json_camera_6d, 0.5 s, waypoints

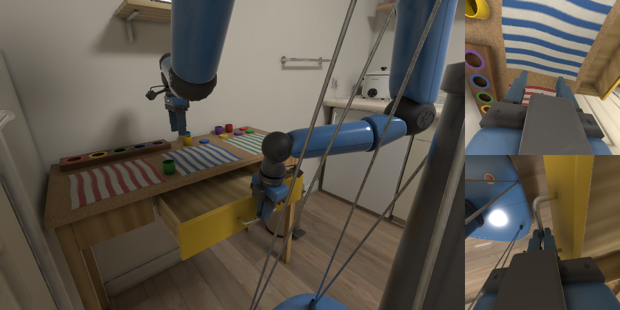R 91 173 636, -7 86 51, -58 -45 68, 10. L -200 -93 807, 2 93 35, 58 28 -77, 60. Base. Camera 1078, -2 -93 -36
{"right": {"position": [0.091, 0.173, 0.636], "rotation": [-0.813, 0.243, -0.530, -0.578, -0.452, 0.680], "gripper": 0.010}, "left": {"position": [-0.200, -0.093, 0.807], "rotation": [0.816, -0.218, 0.536, 0.578, 0.279, -0.767], "gripper": 0.060}, "base": [0.000, 0.000, 0.000]}

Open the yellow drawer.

{"right": {"position": [0.097, 0.181, 0.620], "rotation": [-0.821, 0.214, -0.529, -0.568, -0.407, 0.716], "gripper": 0.007}, "left": {"position": [-0.201, -0.094, 0.806], "rotation": [0.812, -0.219, 0.541, 0.584, 0.279, -0.763], "gripper": 0.060}, "base": [0.000, 0.000, 0.000]}
